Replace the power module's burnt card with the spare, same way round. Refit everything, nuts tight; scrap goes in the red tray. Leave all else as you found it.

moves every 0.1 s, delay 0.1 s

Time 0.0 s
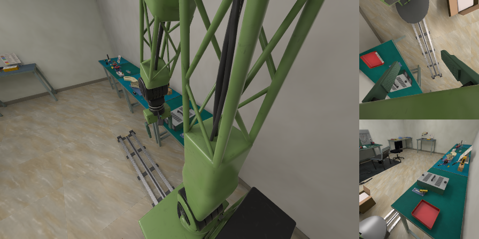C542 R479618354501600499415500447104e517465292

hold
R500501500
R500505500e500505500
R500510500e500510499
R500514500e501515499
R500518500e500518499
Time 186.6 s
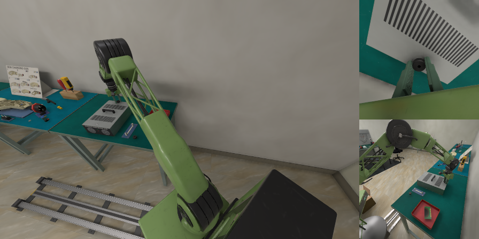C542 R368655472500600500411500454026e433538392

R500500500500541500500
R500500500500542500500
R500500500500542500500
R500500500500541501500
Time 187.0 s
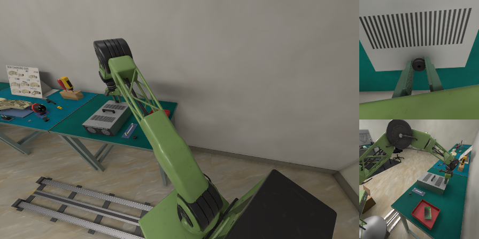C542 R368655472500600500401500514026e433538392

R500500500500541501500
R500500500500541500500
R500500500500541500500
R500500500500542501500
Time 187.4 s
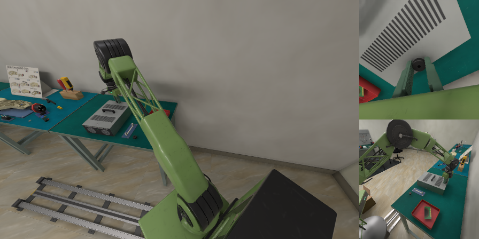C542 R368655472500600500427500568026e433538392

R501500500500542501500
R501500500500542500500
R500500500500534500500
R500500500500500500500
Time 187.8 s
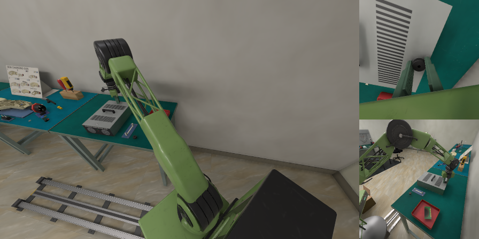C542 R368655472500600500471500596026e433538392

hold
hold
hold
hold
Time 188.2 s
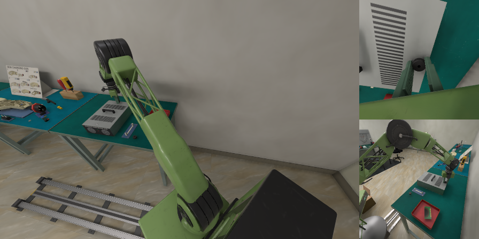C542 R368655472500600500473500596026e433538392

R500500500500498500515
hold
hold
hold
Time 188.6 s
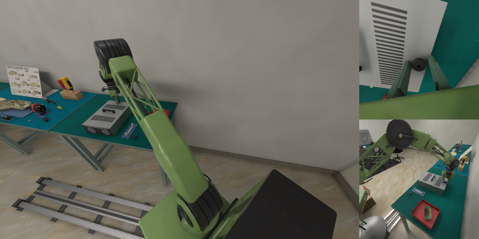C542 R368655472500600500472500596041e433538392

hold
R500496500500498500500
R500491500500494500500
R503483496500487500500
R507478490500480500500
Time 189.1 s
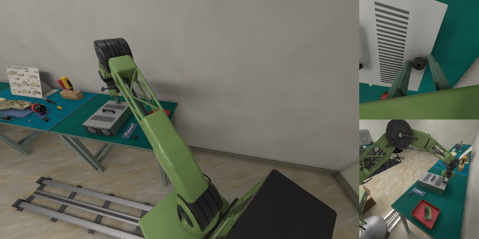C542 R368653472500600500468500595042e433537392

R514480479500473500500
R521490467500468500500
R527499459500467500500
R529504456500468500500
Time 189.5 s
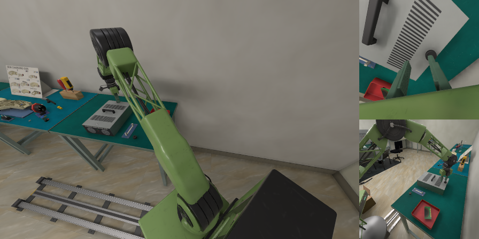C542 R375646461500600500430500571042e440523382

R529507456500469500500
R529507455500469499500
R530506455500469499500
R529507455499469500500
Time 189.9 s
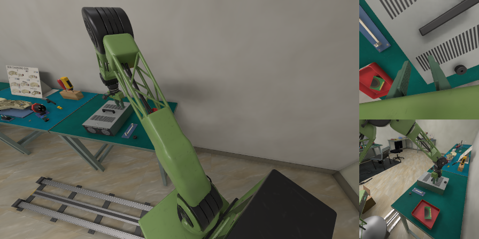C542 R388649441500600501405500532042e447510372

R529507456499470500500
R529507456500470499500
R529507455500469499500
R529507455499469500500
